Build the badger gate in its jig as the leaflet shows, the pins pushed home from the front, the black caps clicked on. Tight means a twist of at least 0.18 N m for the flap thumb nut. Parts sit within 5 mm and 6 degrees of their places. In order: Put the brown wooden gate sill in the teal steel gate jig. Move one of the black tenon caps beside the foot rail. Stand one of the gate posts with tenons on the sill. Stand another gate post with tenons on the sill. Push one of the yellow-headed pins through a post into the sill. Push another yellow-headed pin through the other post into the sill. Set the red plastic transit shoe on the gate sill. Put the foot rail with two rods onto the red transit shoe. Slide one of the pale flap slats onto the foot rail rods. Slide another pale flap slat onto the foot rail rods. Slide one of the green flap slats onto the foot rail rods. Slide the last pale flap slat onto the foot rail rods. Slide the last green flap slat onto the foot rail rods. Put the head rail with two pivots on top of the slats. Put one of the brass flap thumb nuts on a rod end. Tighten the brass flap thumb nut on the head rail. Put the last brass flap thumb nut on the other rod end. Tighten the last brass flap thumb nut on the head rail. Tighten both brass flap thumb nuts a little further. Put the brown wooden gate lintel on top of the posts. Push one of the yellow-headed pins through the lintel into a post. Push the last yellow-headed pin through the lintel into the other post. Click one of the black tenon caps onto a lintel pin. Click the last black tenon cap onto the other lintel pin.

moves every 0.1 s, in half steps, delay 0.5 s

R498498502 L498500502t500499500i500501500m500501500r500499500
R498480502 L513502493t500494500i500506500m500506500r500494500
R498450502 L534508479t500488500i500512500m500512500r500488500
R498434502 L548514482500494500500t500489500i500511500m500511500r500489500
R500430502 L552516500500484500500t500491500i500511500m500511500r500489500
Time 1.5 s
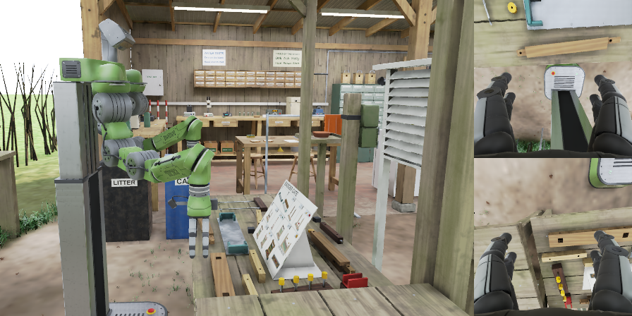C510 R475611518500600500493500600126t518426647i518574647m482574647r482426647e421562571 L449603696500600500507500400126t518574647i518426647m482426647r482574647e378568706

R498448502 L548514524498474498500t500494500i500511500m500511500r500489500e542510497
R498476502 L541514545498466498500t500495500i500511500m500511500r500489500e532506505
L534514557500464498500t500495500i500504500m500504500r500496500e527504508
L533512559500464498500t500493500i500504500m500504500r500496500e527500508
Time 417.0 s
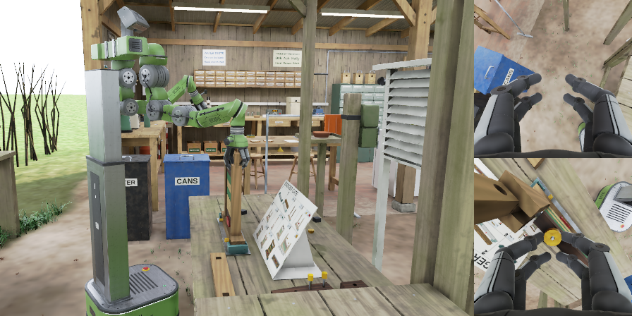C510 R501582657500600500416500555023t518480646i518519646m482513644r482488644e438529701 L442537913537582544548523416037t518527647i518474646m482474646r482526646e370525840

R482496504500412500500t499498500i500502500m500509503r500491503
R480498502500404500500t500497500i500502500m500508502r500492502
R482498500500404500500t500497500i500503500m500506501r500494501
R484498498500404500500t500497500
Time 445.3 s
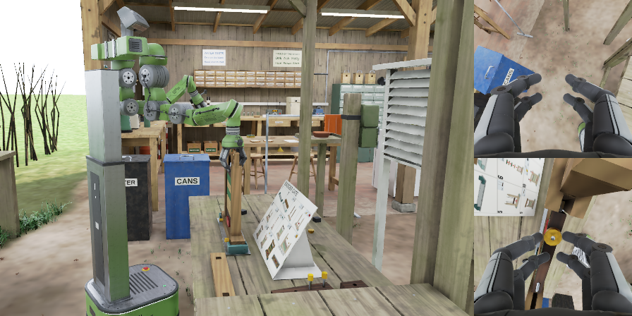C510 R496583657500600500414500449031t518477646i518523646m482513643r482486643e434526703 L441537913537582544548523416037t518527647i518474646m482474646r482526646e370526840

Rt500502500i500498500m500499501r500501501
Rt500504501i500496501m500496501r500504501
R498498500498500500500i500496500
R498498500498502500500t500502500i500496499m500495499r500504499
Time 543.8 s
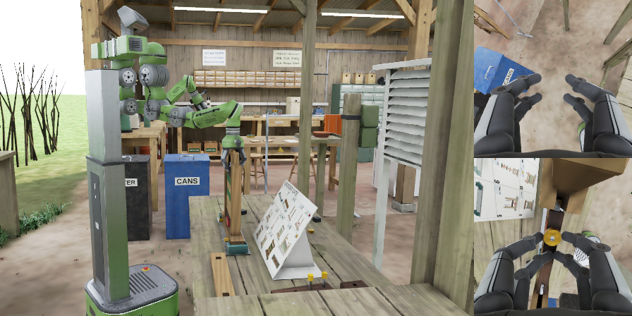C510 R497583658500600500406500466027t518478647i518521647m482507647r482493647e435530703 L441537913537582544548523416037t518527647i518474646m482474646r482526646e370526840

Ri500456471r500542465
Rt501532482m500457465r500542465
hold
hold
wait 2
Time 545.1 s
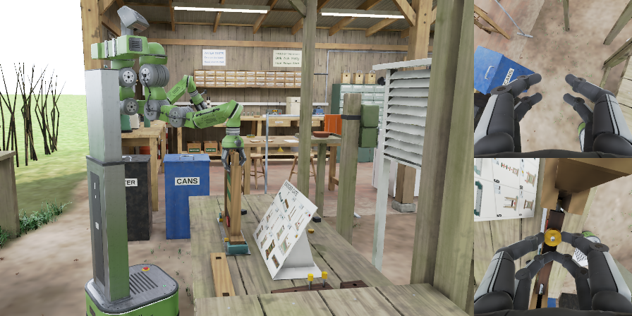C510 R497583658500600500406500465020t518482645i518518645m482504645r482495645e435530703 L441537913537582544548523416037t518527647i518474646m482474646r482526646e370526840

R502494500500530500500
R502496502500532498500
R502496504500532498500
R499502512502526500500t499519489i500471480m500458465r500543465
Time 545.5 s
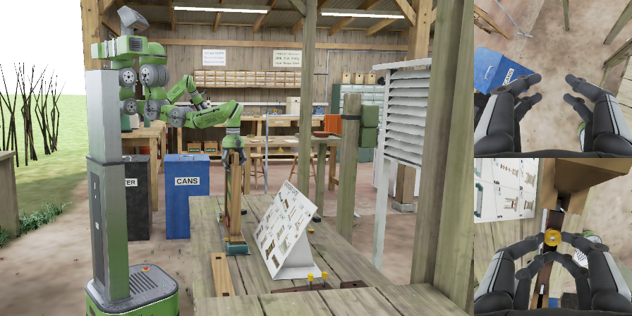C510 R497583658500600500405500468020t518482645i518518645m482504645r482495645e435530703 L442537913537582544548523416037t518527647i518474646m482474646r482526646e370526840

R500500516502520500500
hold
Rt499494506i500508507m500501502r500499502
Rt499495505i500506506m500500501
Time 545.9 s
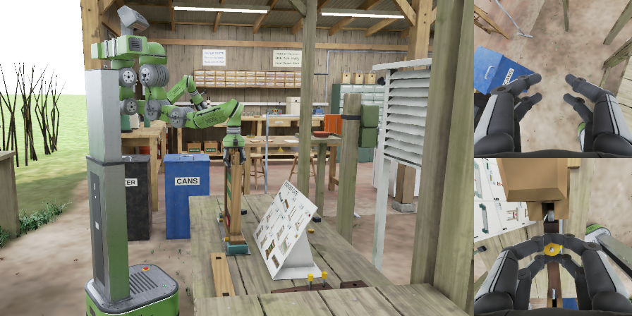C510 R498582656500600499401500490000t520495640i518502640m482503645r482497644e436531702 L442537912537582544548524416037t518527647i518474646m482474646r482526646e370526840

Rt499498503i500505505
R495504515502500502500t499497500i500501503
R495506515t500511495i500491496m500484492r500516492
Rt500524487i500475483m500468478r500532478
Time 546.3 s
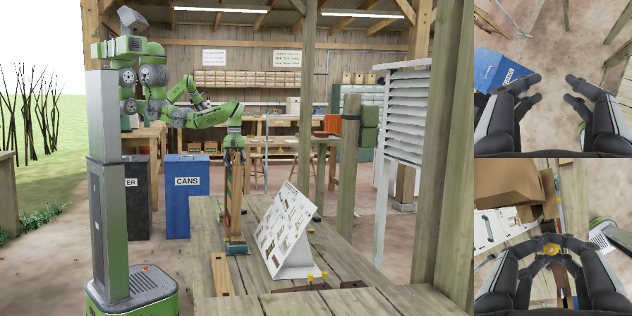C510 R498582656501600500400501502000t520493642i518501640m482503645r482497645e436531702 L442537912537582544548524416037t518527647i518474646m482474646r482526646e370526840

R495506511t500534478i500465469m500457463r500544461
R495504507t499532479i500465470m500457462
R494502503t499528481i500467472m500457463
R494502497
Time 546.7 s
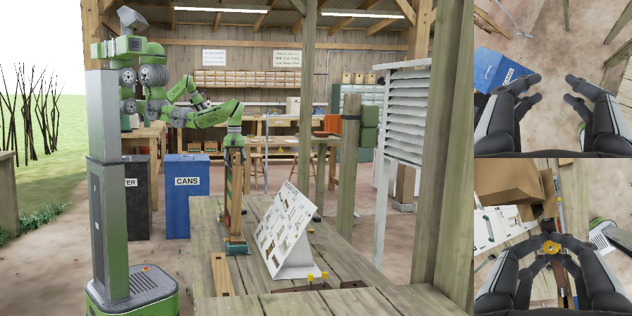C510 R498582656500600499400500502000t519487646i518502644m482504647r482496647e436531702 L441537912537582544548524416037t518527647i518474646m482474646r482526646e370526840

R493502493
R493502493
hold
hold
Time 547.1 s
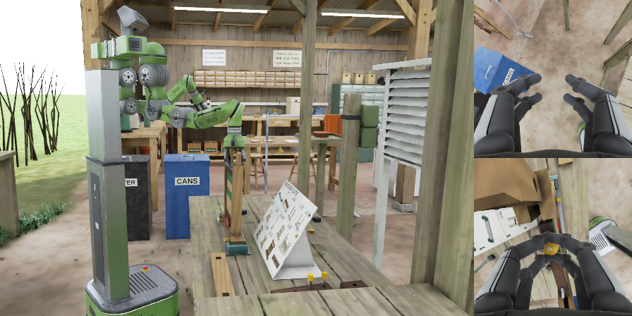C510 R498582656500600500400500502000t520493644i518499642m482502645r482496646e436531702 L441537913537582544548524416037t518527647i518474646m482474646r482526646e370526840

Rt498530480r500545461
hold
Rt498530480i500467473m500458465r500545462
Rt499520487i500478484m500470478r500533475
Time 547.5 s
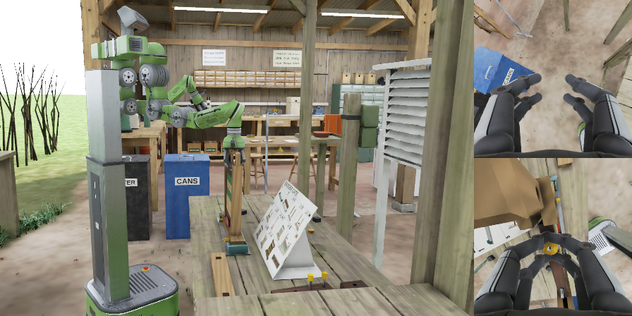C510 R498583654500600500400500502000t520492645i518499642m482502645r482496647e437531700 L441537913537582544548523416037t518527647i518474646m482474646r482526646e370526840

Rt499500497i500504499m500500495r500504493
Rt499485501i500524505m500522501r500482499
Rt499484502i500527506m500525503r500479501
Rt499487502i500526505m500525503r500476503
Rm500511501r500488501
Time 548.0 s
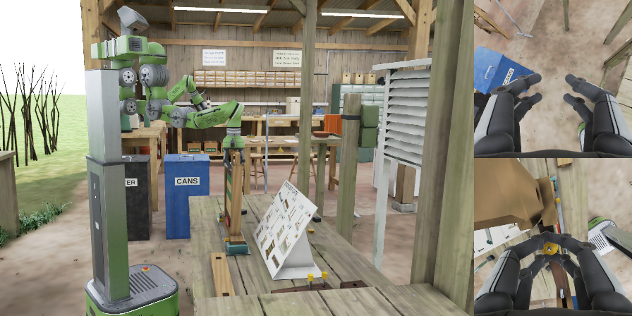C510 R498583654500600500400500502000t520491646i518499642m482501645r482495647e437531700 L441537913537582544548523416037t518527647i518474646m482474646r482526646e370526840

Ri500504500m500503500r500497500
Ri500499500
Rm500499500
hold
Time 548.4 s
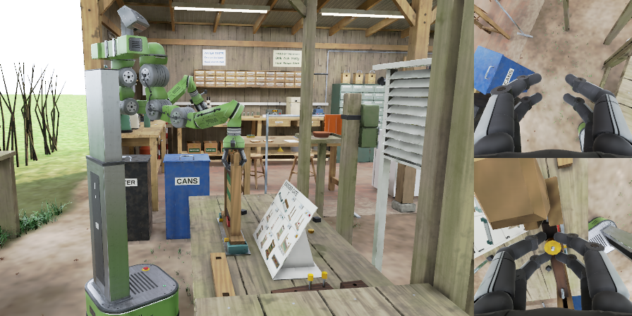C510 R498583654500600500400500502020t519479646i518515645m482516645r482484645e437531700 L442537913537582544548524416037t518527647i518474646m482474646r482526646e370526840

hold
hold
R496490500
R498482500
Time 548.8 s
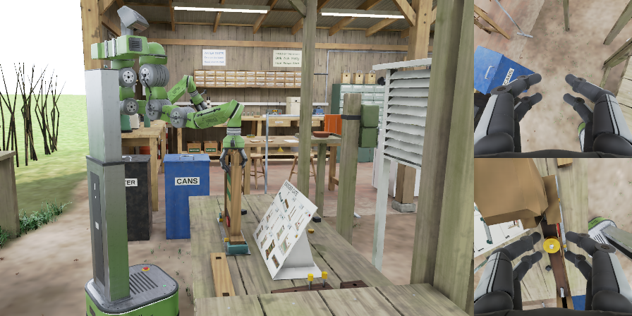C510 R498583654500600500400500502037t518474647i518527647m482527646r482473647e437531700 L441537913537582544548523416037t518527647i518474646m482474646r482526646e370526840

R498478500
R496476500
R496476500
R498482500
R498488500
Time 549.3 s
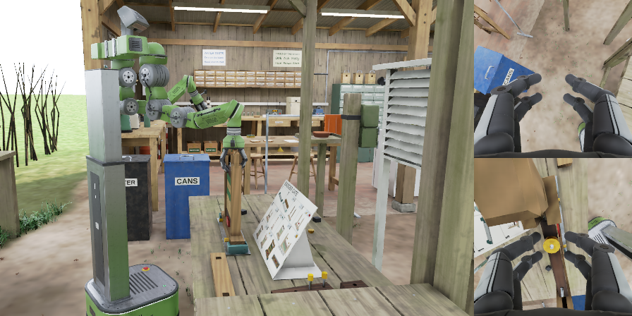C510 R498582654500600500400500502036t518474647i518526647m482527646r482473646e437531700 L441537913537582544548523416037t518527647i518474646m482474646r482526646e370526840

hold
hold
hold
hold
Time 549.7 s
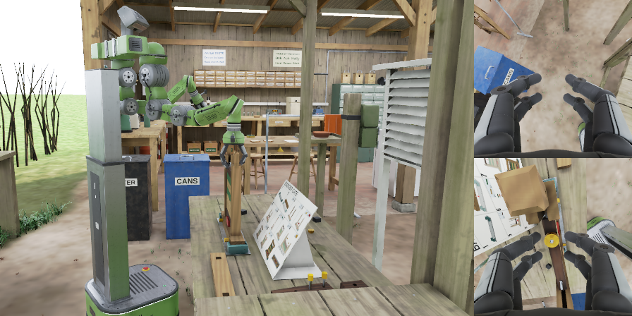C510 R498578654500600500400500502036t518474647i518526647m482527646r482473646e437528700 L441537913537582544548523416037t518527647i518474646m482474646r482526646e370526840

hold
R496500500
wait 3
R497500506500492500500t500503499i500497499m500497499r500503499
R497502512498482498500t500511497i500485496m500485496r500515496
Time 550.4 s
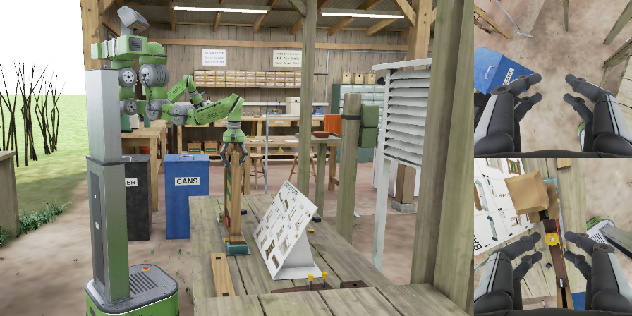C510 R498577654500600500400500502036t518474647i518526647m482527646r482473646e437528700 L441537913537582544548523416037t518527647i518474646m482474646r482526646e370526840

R496506517498478498500t500503499i500496499m500497499r500504499
R496510517500480500500t500497501i500503501m500502501r500498501
R497516510
R498518502500496500500t500497501
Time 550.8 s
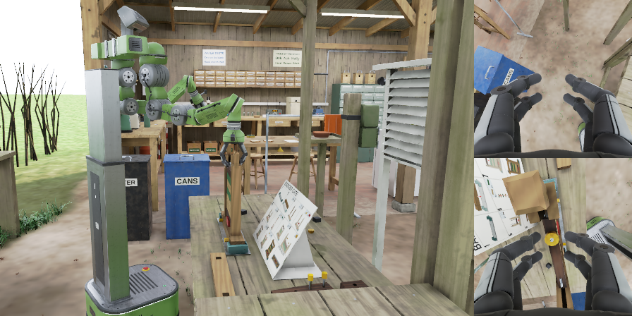C510 R498577655500600500400500501036t518474647i518526647m482526646r482473646e437528700 L441537913537582544548523416037t518527647i518474646m482474646r482526646e370526840

R498516500m500502501r500498501
R498512500
R496506500
hold
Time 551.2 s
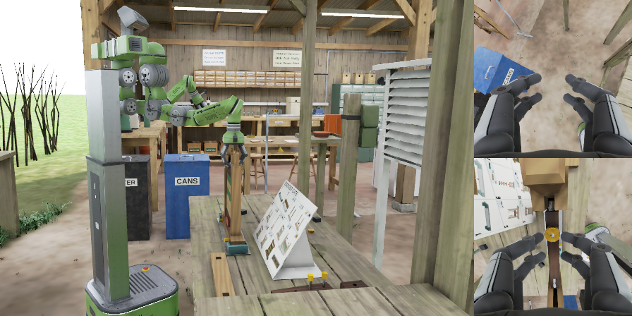C510 R497579658500600500401500486029t518477646i518522646m482522645r482478646e436529702 L441537913537582544548523416037t518527647i518474646m482474646r482526646e370526840

R496498500
hold
R496498500500496500500
R494498499500478500500
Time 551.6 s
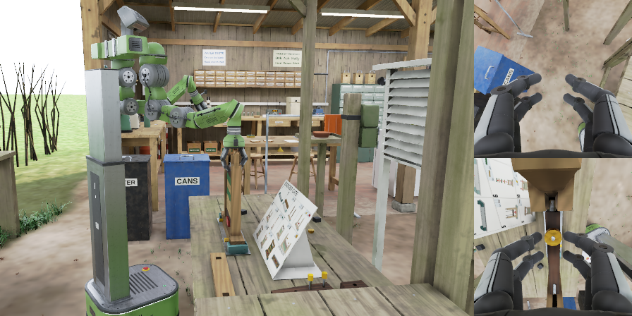C510 R498583658500600500401500486033t518475646i518524646m482524647r482476647e436531703 L442537913537582544548523416037t518527647i518474646m482474646r482526646e370526840

R492498499500464500500
R492498499500472500500
hold
hold
hold
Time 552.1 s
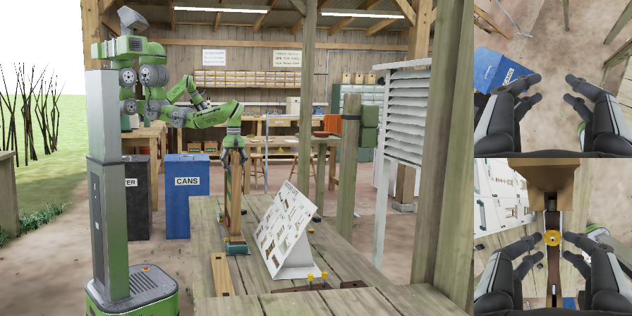C510 R497583658500600500401500484033t518475646i518524646m482525647r482475647e435531703 L441537913537582544548523416037t518527647i518474646m482474646r482526646e370526840

R498500502
R498500504
hold
hold
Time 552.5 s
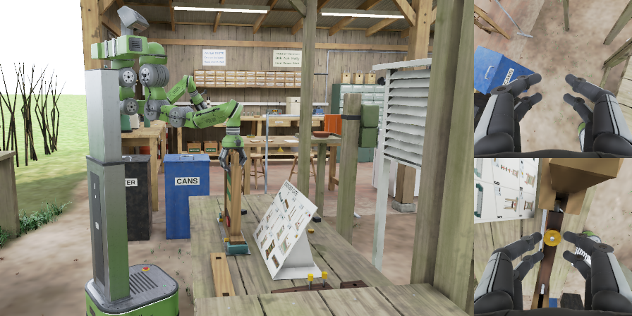C510 R497583658500600500406500467033t518475646i518524646m482525647r482475647e435530703 L441537913537582544548523416037t518527647i518474646m482474646r482526646e370526840

hold
Rt500505500i500496500m500495500r500506500
hold
Rt500505500i500496500m500495500r500506500
Rt500505500i500496500m500495500r500506500
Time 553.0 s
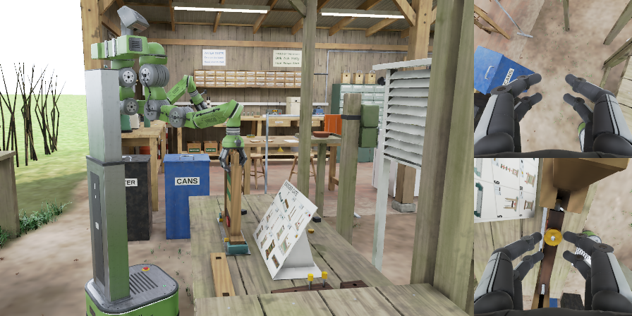C510 R497583658500600500406500467033t518475646i518524646m482525647r482475647e435531703 L441537913537582544548523416037t518527647i518474646m482474646r482526646e370526840

Rt500499500i500501500m500495500r500506500
Rt500499500m500495500r500506500
Rm500495500r500506500
Rm500495500r500506500
Rm500495500r500506500
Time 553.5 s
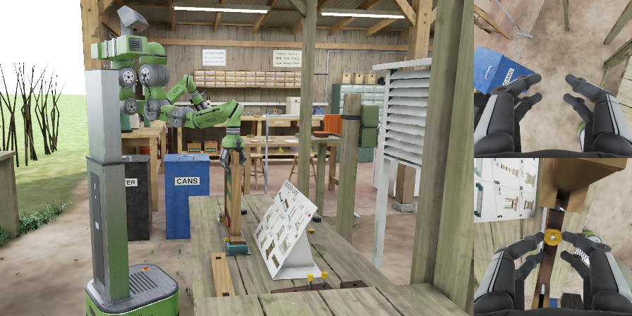C510 R497583658500600500406500467025t518480647i518521647m482520647r482481647e435531703 L441537913537582544548523416037t518527647i518474646m482474646r482526646e370526840

Rm500495500r500506500
Rm500495500
Rm500494500
Rt500507498i500490497m500491496r500510495
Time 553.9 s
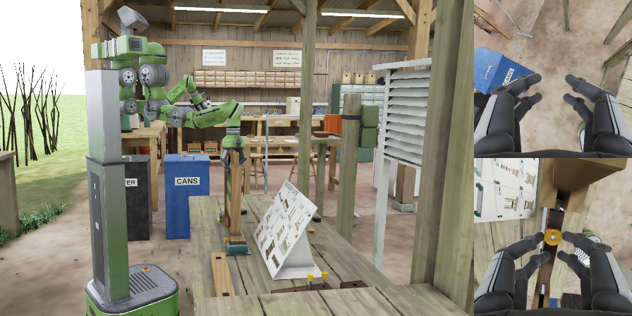C510 R497583658500600500406500467027t518479647i518522647m482514647r482488647e435531703 L441537913537582544548523416037t518527647i518474646m482474646r482526646e370526840

Rt500521491i500471488m500473484r500528483
Rt500532483i500457475m500460469r500542467
Rt500534480i500455471m500458464r500544462
Ri500455471
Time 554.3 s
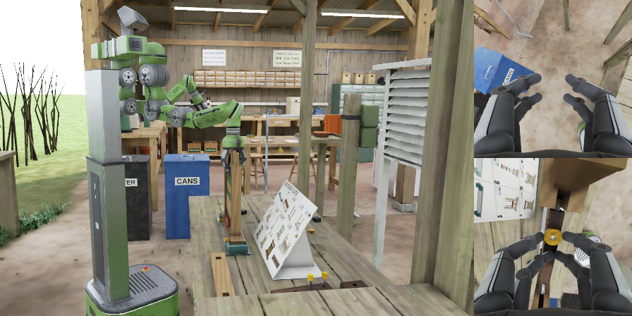C510 R497583658500600500406500467027t518479647i518522647m482509647r482494647e435531703 L441537913537582544548523416037t518527647i518474646m482474646r482526646e370526840

Rm500458465r500543463
hold
Rt501532482
hold
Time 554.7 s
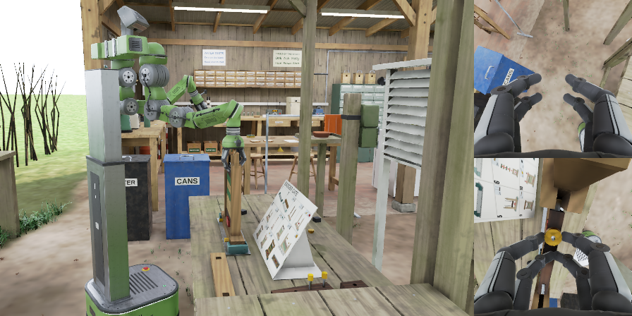C510 R497583658500600500406500467020t518483646i518519646m482506646r482497646e435531703 L442537913537582544548523416037t518527647i518474646m482474646r482526646e370526840

hold
hold
R498494500
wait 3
R498496500500508498500
R498496500500516498500
R500494500500524498500
R502494502500530500500
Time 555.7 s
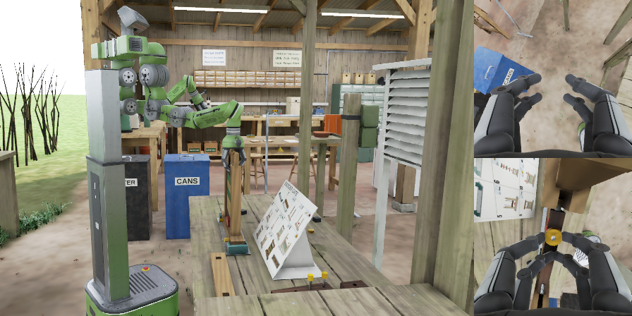C510 R497583658500600500406500466020t518483645i518519646m482506645r482497646e435531703 L442537913537582544548523416037t518527647i518474646m482474646r482526646e370526840

R502496502500534500500
R502496502500532498500
R500496502500526498500
R500496502500520500500
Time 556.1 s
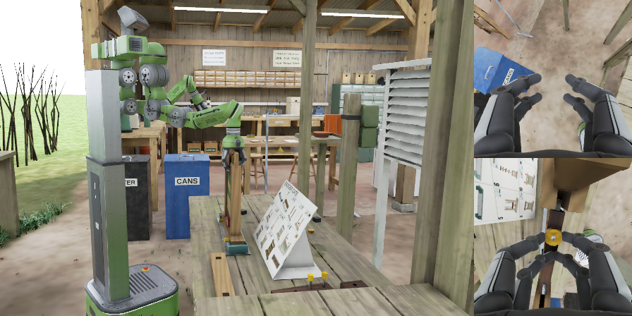C510 R497583658500600500404500471020t518483645i518519646m482506645r482497646e435531703 L441537913537582544548523416037t518527647i518474646m482474646r482526646e370526840

R498496500500512500500
R498496500
hold
hold
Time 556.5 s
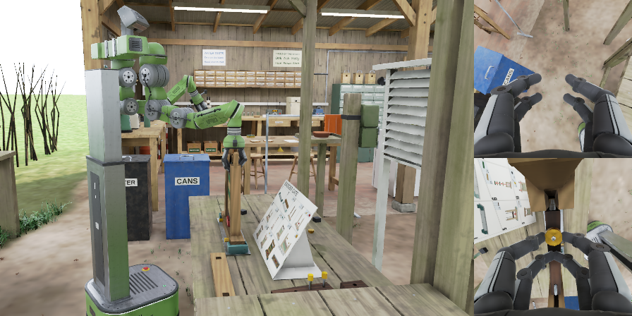C510 R498583658500600500400500494020t518483645i518519646m482506645r482497646e436532703 L442537913537582544548523416037t518527647i518474646m482474646r482526646e370526840

hold
hold
hold
hold
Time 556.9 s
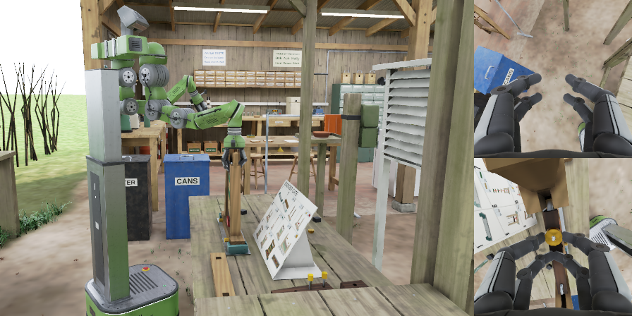C510 R498583658500600500400500502020t518483645i518519646m482506645r482497646e436532702 L441537913537582544548523416037t518527647i518474646m482474646r482526646e370526840

hold
R496496500500494500500
R494496501500486500500
R494496501500484498500
R494496501500486498500
R496496500500492500500
Re498482502
Ri499455470
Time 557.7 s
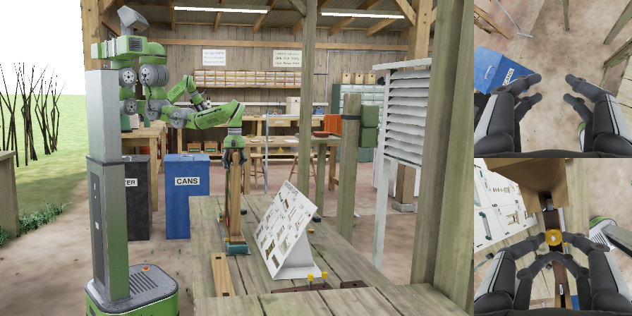C510 R498583658500600500400500500020t518483645i518519646m482506645r482497646e436532702 L441537913537582544548523416037t518527647i518474646m482474646r482526646e370526840

hold
Rt500525488i499463480m500466476r500535475 Lt500502499i500497500m500497500r500503500
Rt500509497i500486496m500487494r500514494 Lt500506499i500493500m500493500r500507500
Rt500499500i500500501m500500501r500500501 Lt500506500
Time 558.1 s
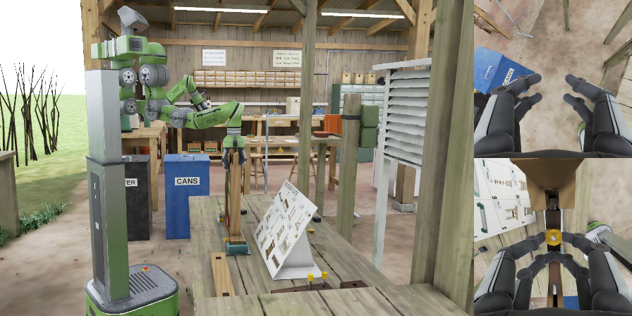C510 R498583658500600501401500489020t519483645i518519646m482506645r482497646e436531702 L441537913537582544548523416037t518527647i518474646m482474646r482526646e370526840

R496496500t500499500i500501500m500501500r500499500
Rt500499499i500501499m500501499r500499499
Rt500499499i500501499m500501498r500499498
Rt500495499i500505499m500506499r500494499
